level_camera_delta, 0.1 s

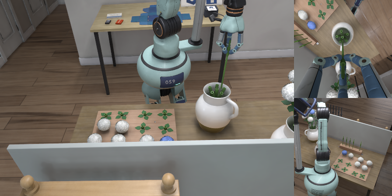R 305 496 907, 0 100 0, 96 0 29, 7, tips 0 -12 145, 10 6 146, -11 6 146. Base. Camera 930, -4 63 78, 100 6 0

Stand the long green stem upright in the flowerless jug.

R496501504500500500493t500515492i480489486m520488486
